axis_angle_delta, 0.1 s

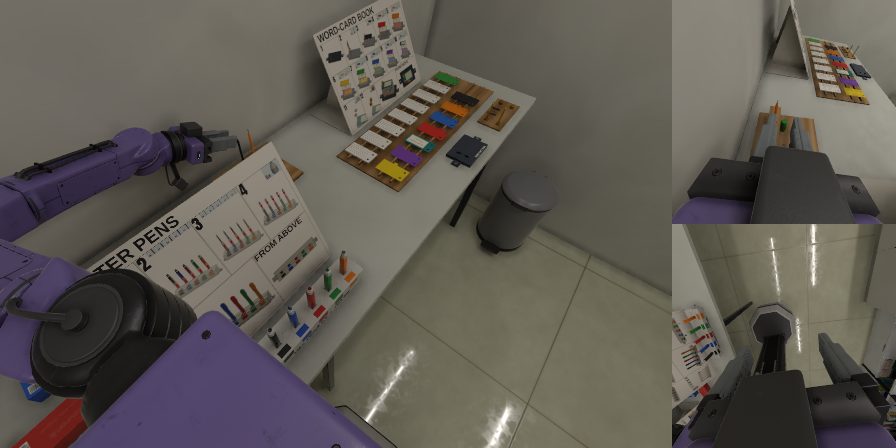R 380 -187 416, 0 0 -100, 0 -100 0, 94. L 466 634 153, 91 -9 -40, -10 -100 -1, 22. Base. Head 36 54. Camera 109 43 673, 48 35 -81, 59 -81 0

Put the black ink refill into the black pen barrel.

right position: 0.1 0.0 0.0
left position: -0.8 1.2 -1.0; rotation: 0.00 0.35 0.94 3.5
base: 0.0 0.0 0.0
head: -0.2 -0.1
